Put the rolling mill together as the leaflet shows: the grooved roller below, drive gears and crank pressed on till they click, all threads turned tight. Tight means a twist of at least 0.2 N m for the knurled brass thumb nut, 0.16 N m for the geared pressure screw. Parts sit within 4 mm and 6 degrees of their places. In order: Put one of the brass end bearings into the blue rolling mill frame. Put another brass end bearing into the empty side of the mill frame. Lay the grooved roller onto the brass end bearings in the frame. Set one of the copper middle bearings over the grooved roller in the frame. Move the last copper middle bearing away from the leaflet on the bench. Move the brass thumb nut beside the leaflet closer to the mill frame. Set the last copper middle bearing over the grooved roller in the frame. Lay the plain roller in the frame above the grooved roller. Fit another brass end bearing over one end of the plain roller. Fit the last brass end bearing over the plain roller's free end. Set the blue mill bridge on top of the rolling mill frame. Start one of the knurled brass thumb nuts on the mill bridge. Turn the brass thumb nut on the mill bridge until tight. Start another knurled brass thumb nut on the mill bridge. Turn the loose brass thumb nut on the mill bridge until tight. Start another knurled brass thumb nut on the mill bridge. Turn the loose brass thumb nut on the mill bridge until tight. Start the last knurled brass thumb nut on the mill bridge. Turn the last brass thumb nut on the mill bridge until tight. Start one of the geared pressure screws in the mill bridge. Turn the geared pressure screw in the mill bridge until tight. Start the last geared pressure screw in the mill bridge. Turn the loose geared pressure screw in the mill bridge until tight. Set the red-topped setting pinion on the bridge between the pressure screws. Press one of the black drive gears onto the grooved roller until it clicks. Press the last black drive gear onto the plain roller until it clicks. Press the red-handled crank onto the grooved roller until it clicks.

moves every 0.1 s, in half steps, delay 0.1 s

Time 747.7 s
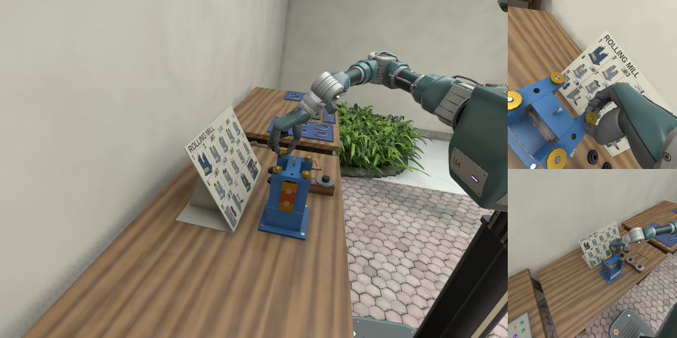C528 R534587449499600498400499494016t514532623i523562625m507565625r490543556l478541551e616529511

R502496496500612500500
R503496497500614500500t504528488i498484494e402478442
R503494497502614499500t504529488
R502494496502612499500e413466427
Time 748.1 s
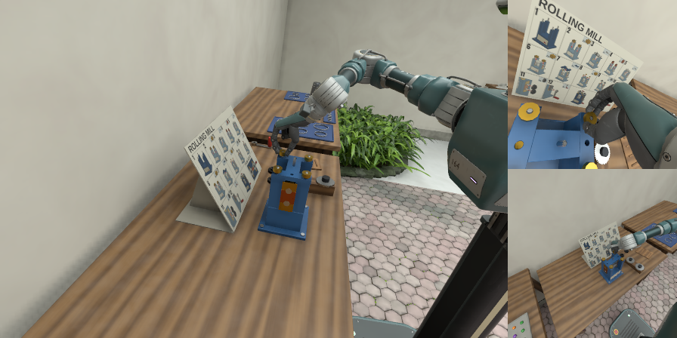C528 R534587449498600497424501565016t516532623i523562625m505564625r490543556l478541551e599527503

R503494495502612499500e426442421
R505492496502614499500e439442424
R503492497500614500500t501528488e450478440
R503494495499612498500e459510456
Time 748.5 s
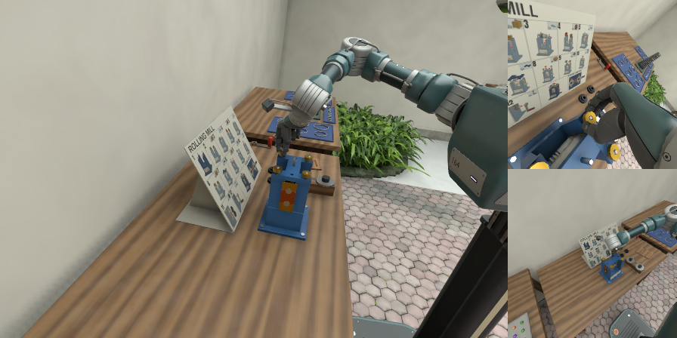C528 R533587450499600498492502600016t517532624i524562625m505564625r490543556l478541551e584518488

R503494495499612498500t500527489i497485494m500484492
R503494495499612498500
R503492495499612498500e485520486
R505494493499612498500e493518495
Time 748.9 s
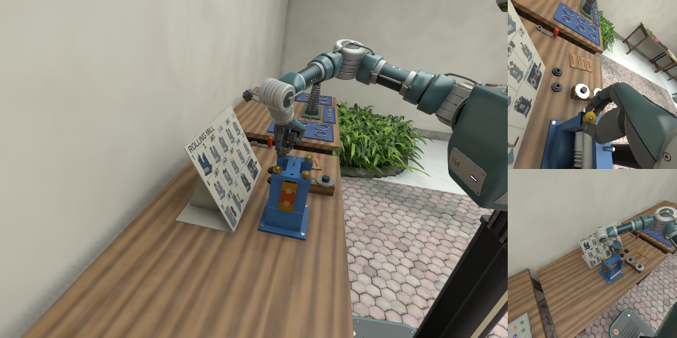C528 R533587450499600498565502576016t517532624i523562625m505564625r490543556l478541551e578521481

R505494493499612498500e500520506
R505494493497612500500e509520519
R505494493498612501500t500529488
R505494493498614501500
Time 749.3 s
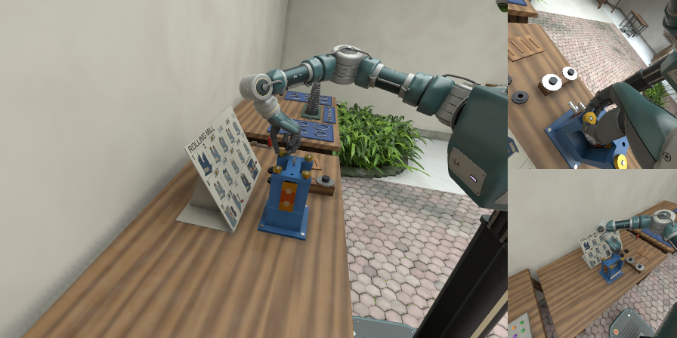C528 R533587451499600499600501508016t517531624i523562625m505563624r490543556l478541551e578525483

R502496493497614500500
R502496493497612500500
R502496493497612500500e567504561
R502496493498614501500t499530487
